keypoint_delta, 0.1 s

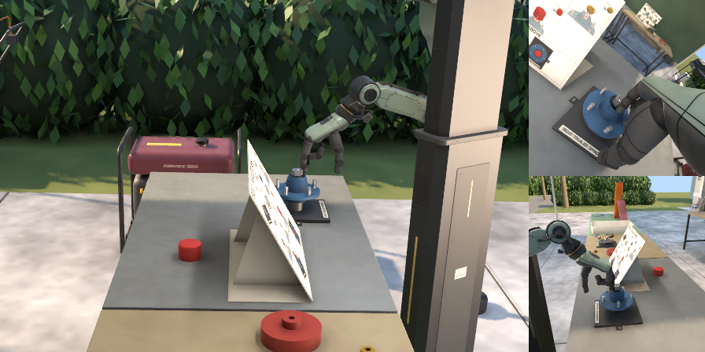R 185 679 2104, 0 100 0, -99 0 -11, 54, tips 19 4 149, 20 101 151, 8 53 89, -13 48 79. Base. Camera 816, 1 32 95, 100 -3 0

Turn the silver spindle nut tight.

R497500483504500502495500499t500500500i503509500m500500500r500500500 B500500500
